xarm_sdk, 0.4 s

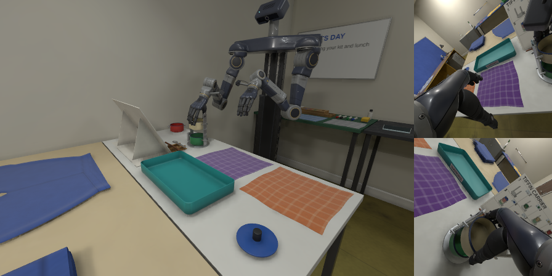R 471 -266 142, 0 -8 -100, 100 -2 0, 96, tips 14 -9 124, 21 104 125, 4 103 125, -12 100 122, -28 97 106. L 411 -23 203, 17 0 -98, -98 0 -17, 96, tips 15 12 123, 21 -106 124, 4 -106 125, -13 -107 122, -28 -104 102. Base. Camera 1372 329 399, -81 -49 -32, -52 86 0
right.set_servo_cartesian([470.9, -265.6, 142.1, 179.7, 4.8, 89.1])
right.set_gripper_position(850)
right.move_thumb(14.2, -9.0, 123.9)
right.move_index(21.1, 104.1, 124.6)
right.move_middle(4.2, 102.9, 125.3)
right.move_ring(-12.3, 100.4, 121.9)
right.move_little(-27.8, 97.4, 106.0)
left.set_servo_cartesian([410.5, -22.8, 202.9, -170.0, -0.2, -90.0])
left.set_gripper_position(850)
left.move_thumb(15.0, 12.0, 123.1)
left.move_index(21.1, -105.7, 124.2)
left.move_middle(4.0, -106.2, 125.3)
left.move_ring(-12.6, -106.9, 121.5)
left.move_little(-28.2, -104.4, 102.2)
base.move(0.0, 0.0, 0.0)

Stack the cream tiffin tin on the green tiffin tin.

right.set_servo_cartesian([471.1, -264.9, 98.8, 179.7, 4.9, 89.1])
right.set_gripper_position(736)
right.move_thumb(14.2, 16.3, 127.9)
right.move_index(19.2, 91.8, 127.6)
right.move_middle(5.2, 91.9, 126.3)
right.move_ring(-10.8, 94.7, 122.7)
right.move_little(-28.1, 99.0, 105.7)
left.set_servo_cartesian([410.6, -22.7, 203.0, -170.0, -0.2, -90.0])
